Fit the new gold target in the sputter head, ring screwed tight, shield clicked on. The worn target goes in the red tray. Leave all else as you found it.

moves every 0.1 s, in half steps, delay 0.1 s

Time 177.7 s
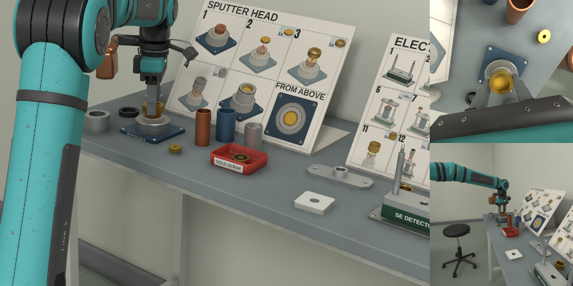C522 R472641633500600500485500401047

R499496498500644500500
R499496498500642500500
R499496498500642500500
R499496498500642500500
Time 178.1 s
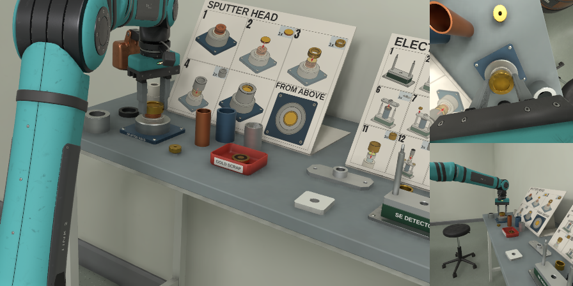C522 R472641633500600500416500446047

R499496498500642500500
R499496498500642500500
R501496497500644500500
R501496497500644500500
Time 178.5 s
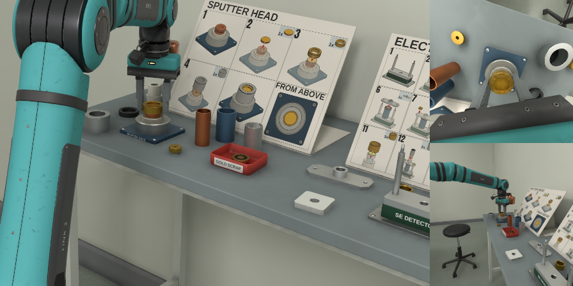C522 R473641633500600500403500525047

R499496498500644500500
R499496498500642500500
R499496498500642500500
R499496498500642500500
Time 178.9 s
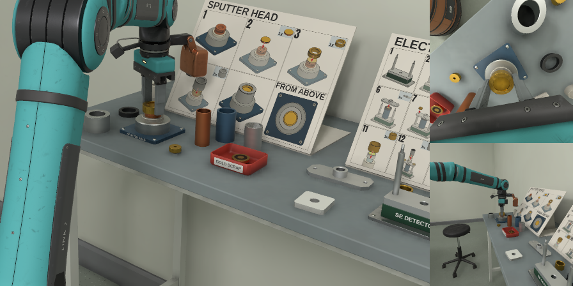C522 R473641633500600500455500589047

R499496498500644500500
R499496498500644500500
R499496498500642500500
R499496498500642500500
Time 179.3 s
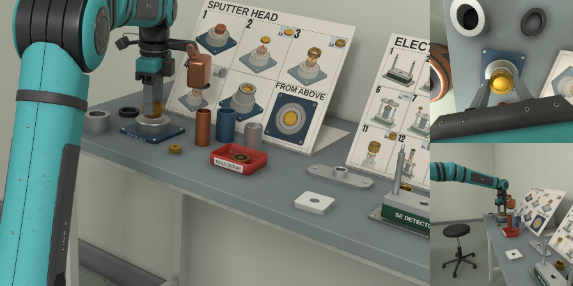C522 R473641633500600500536500593047

R499496498500642500500
R499494498500644500500
R499494498500618500500
R499494498500574500500
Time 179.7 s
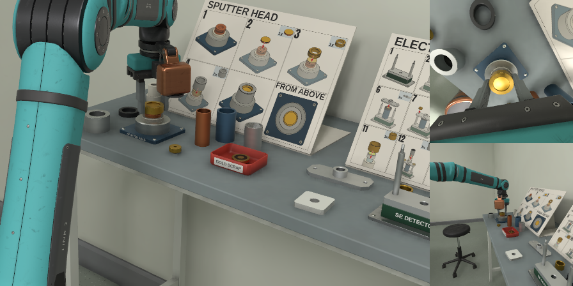C522 R473641633500600500593500536047

hold
hold
hold
hold
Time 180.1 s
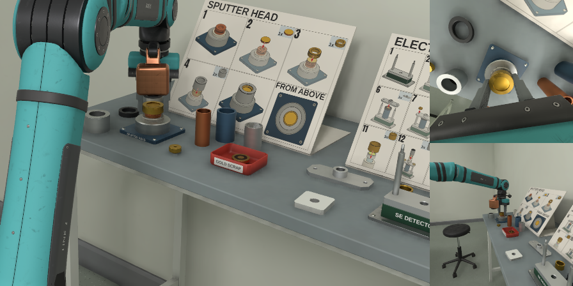C522 R473641633500600500600500504047

R499494498500500500510
R499494498500500500509
hold
hold
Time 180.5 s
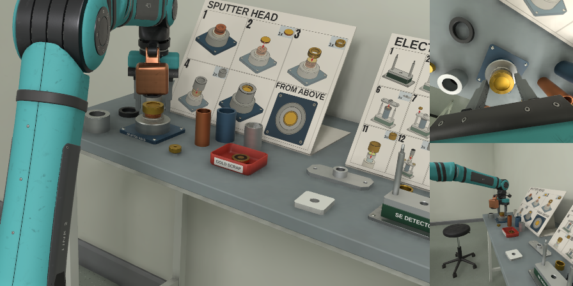C522 R472641633500600500600500504056

R501498497500490500500
R501498497500452500500
R501498497500408500500
R500496496500376500500
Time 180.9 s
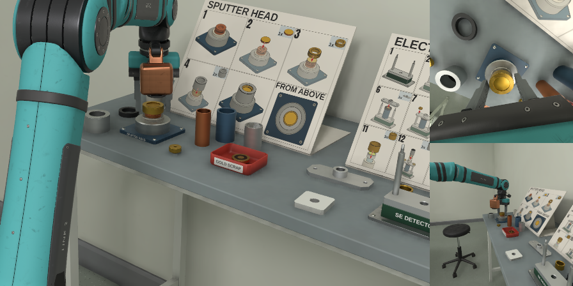C522 R472641633500600499598500518056

R498496496500362500500
R498496496501358502500
R499496498501356502500
R501498497502358499500
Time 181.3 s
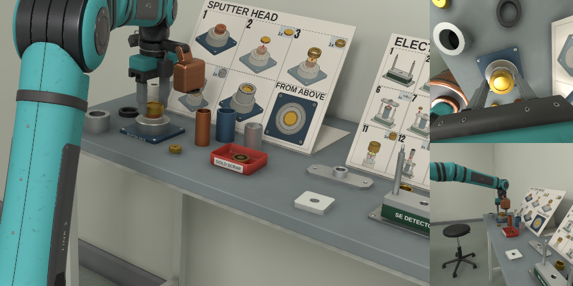C522 R472641633500600499556501583056

R501496497502358499500
R499496498502358499500
R499496498500356500500
R499498498500356500500
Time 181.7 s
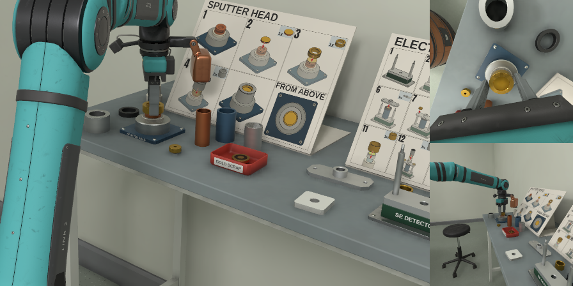C522 R472641633500600500476500597056

R501498497500358500500
R501496497501358502500
R501496497501358502500
R500496496501358502500
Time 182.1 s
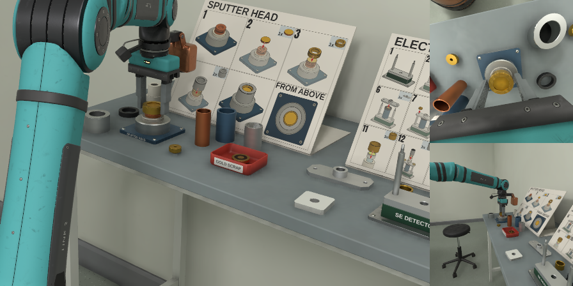C522 R473641633500600499412500547056

R498496496502358499500
R498496496502358499500
R499496498500356500500
R501498497500356500500
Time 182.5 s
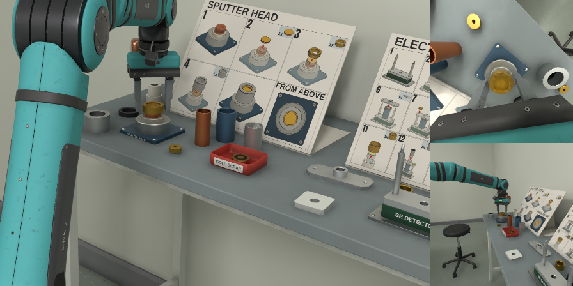C522 R472641633500600500406501466056

R501498497500356500500
R501498497500358500500
R499496498498358501500
R499498498498358501500
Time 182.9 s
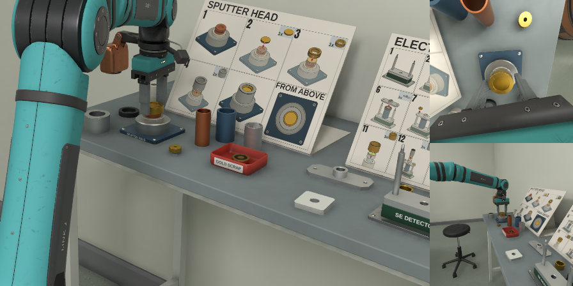C522 R472641633500600500463501407056

R499498498498358501500
R501496497500358500500
R501496497500358500500
R501496497500356500500
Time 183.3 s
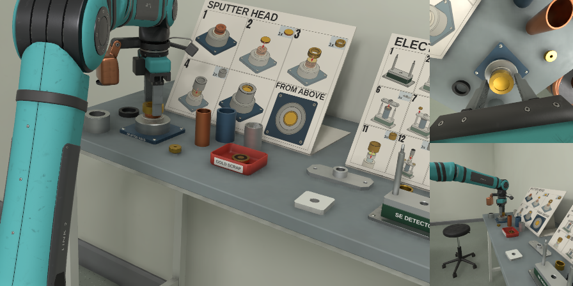C522 R472641633500600500544500410056

R499496498500364500500
R499496498500404500500
R499496498500450500500
hold
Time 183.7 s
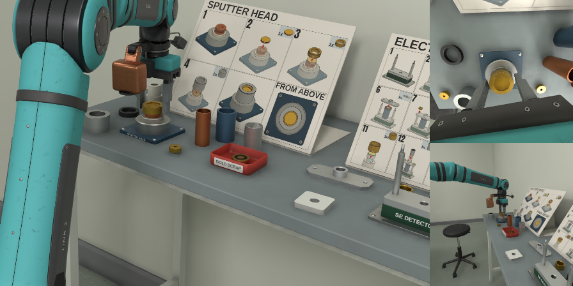C522 R472641633500600500592500460056

R500498496500496500460
R500498496500500500460
R498498496500500500460
R498498496500500500490
R498498496500508500490
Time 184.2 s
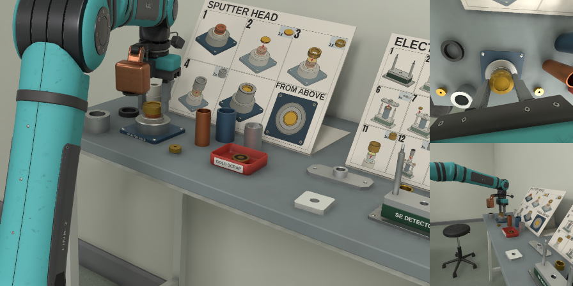C522 R473641633500600500593500464047

R498498496500546500490
R498498496500592500500
R498498496500626500500
R498498496500640500500
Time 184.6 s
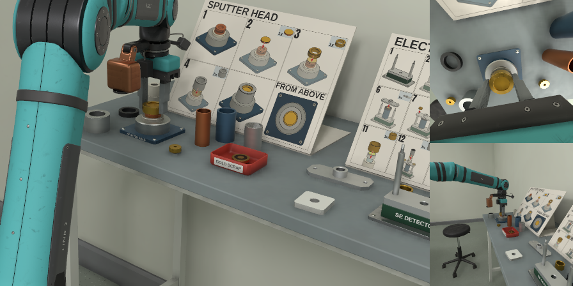C522 R473641633500600500578500437047

R498498496500644500500
R499496498500644500500
R499496498500644500500
R499496498500644500500
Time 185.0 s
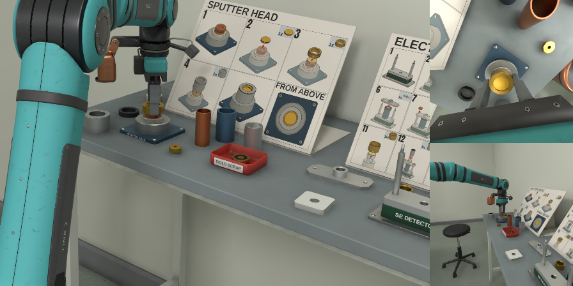C522 R473641633500600500506500400047

R499496498500644500500
R499496498500644500500
R499496498500646500500
R499496498500646500500
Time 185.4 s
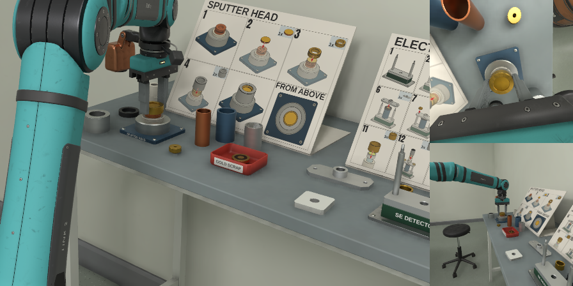C522 R473641633500600500430500428047

R499496498500644500500
R499496498500644500500
R499496498500644500500
R499496498500644500500
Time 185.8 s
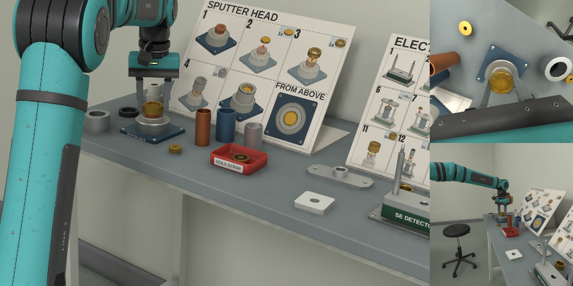C522 R472641633500600500400500504047

R499496498500644500500
R499496498500644500500
R499496498500646500500
R499496498500644500500
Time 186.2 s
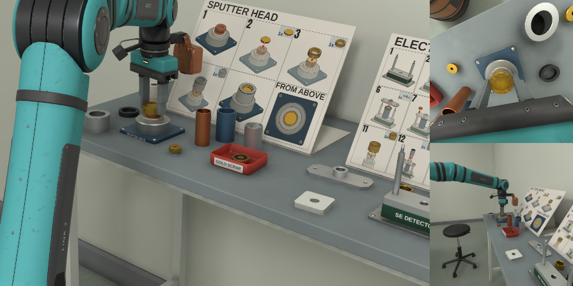C522 R472641633500600500436500577047

R501496497500644500500
R501496497500642500500
R501496497500644500500
R501496497500644500500
